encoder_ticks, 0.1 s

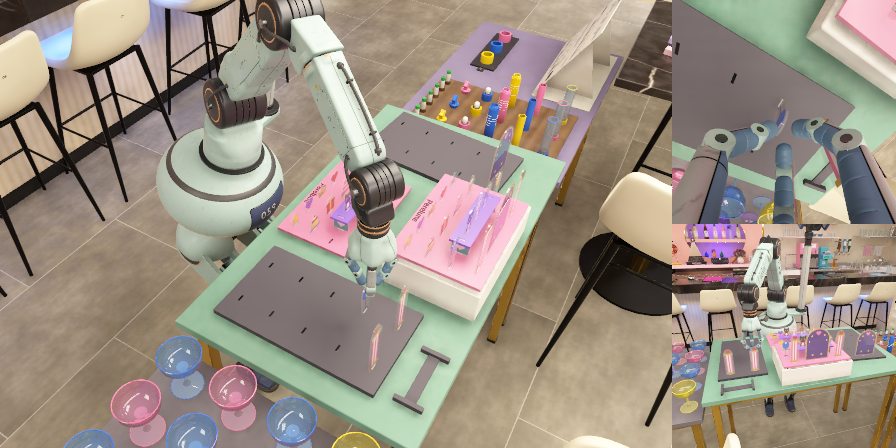R joints 27 24 92 6 54 -29, 452 -236 103, 1 0 -100, 100 -2 1, 19, tips 0 -16 147, 15 9 147, -16 9 146. Torso joints 190. Base. Camera 779 -956 1019, -35 63 -69, 87 50 1
2357,2323,3095,2115,2664,1720,19,0,-16,147,15,9,147,-16,9,146,190,0,0,2048

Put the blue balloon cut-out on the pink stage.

2355,2338,3108,2117,2635,1719,9,0,-10,147,10,6,147,-12,7,146,190,0,0,2048
